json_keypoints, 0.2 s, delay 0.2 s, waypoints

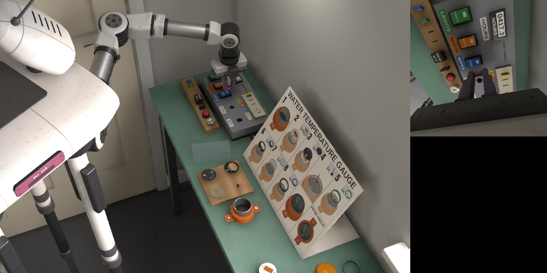R 789 -85 102, -1 0 -100, 87 -49 -1, 18. Base. Camera -347 -982 1514, 49 44 -76, 64 -77 -3
{"arm": {"points": [790.1, -85.4, 221.9, 773.0, -75.9, 102.0, 805.7, -94.4, 101.8]}, "base": [0.0, 0.0, 0.000]}

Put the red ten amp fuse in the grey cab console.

{"arm": {"points": [814.9, -155.1, 216.9, 806.2, -150.0, 96.9, 823.7, -159.8, 96.9]}, "base": [0.3, -0.7, 0.000]}
